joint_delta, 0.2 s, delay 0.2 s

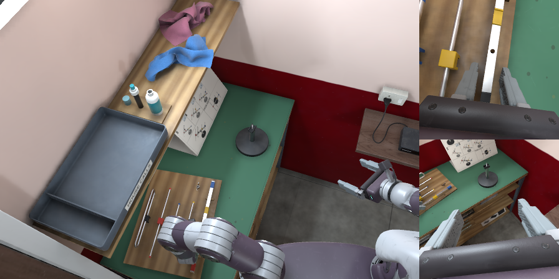R joints 14 -17 28 145 109 44 20, 356 -112 422, 64 51 -57, 67 -73 10, 94. L joints 73 52 62 72 105 37 -10, 266 418 32, 57 -10 -81, -18 -98 0, 38. Torso joints 862. Base. Camera -132 237 1475, 51 10 -86, 4 -100 -9

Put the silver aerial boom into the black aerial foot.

L499498502501502500499462 B500500500
